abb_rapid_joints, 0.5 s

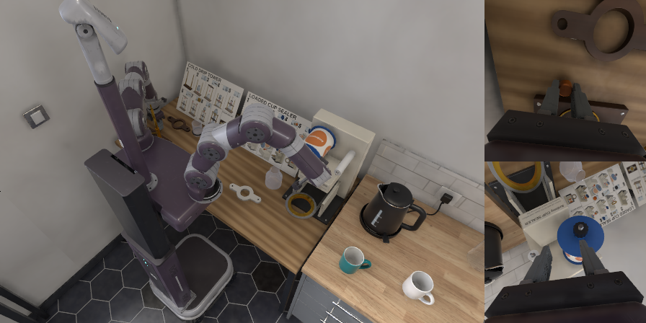R joints 62 20 19 101 -119 -56 81, 389 -455 389, 66 31 -69, -5 93 37, 52. L joints 46 77 8 74 1 20 131, 376 508 31, 1 1 -100, -4 -100 -1, 25. Torso joints 917. Base. Camera -383 -723 1352, 50 40 -77, 62 -78 -1
T_ROB_R: MoveAbsJ [61.7,20.5,19.0,101.0,-119.2,-56.4,80.5], vmax, fine, tool0;
T_ROB_R: g_MoveTo 52.5;
T_ROB_L: MoveAbsJ [45.5,76.9,8.2,74.0,0.9,20.0,131.3], vmax, fine, tool0;
T_ROB_L: g_MoveTo 24.9;
Set_torso [917.5];
Set_base [0.0,0.0,0.0];

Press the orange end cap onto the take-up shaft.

T_ROB_L: MoveAbsJ [44.4,61.1,9.9,86.7,1.1,20.2,130.3], vmax, fine, tool0;
T_ROB_L: g_MoveTo 12.0;
Set_base [0.1,0.0,0.0];
